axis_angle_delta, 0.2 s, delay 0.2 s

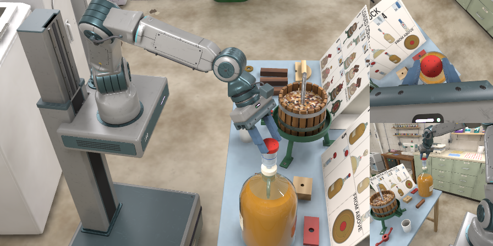R 615 -305 387, 47 -27 -84, -48 -88 1, 44. Camera 724 -1228 1296, -25 70 -66, 96 25 -9

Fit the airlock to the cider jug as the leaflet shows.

position: 0.1 -0.1 -1.2; rotation: 0.59 0.81 0.00 0.9; gripper: 3.4
